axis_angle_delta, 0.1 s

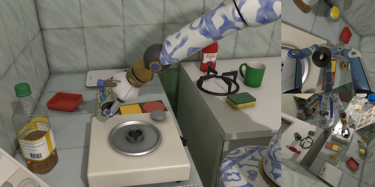R 493 341 127, 61 31 -73, 72 -61 34, 46, tips 0 -36 147, 15 9 142, -32 22 146. Camera -135 630 552, 72 -48 -50, -56 -83 -1

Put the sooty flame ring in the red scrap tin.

position: 5.5 0.5 -1.2; rotation: 0.41 -0.62 -0.67 1.5; gripper: 3.1; thumb: 0.0 1.5 -0.5; index: 0.0 0.0 0.0; middle: 1.4 -1.9 -0.6
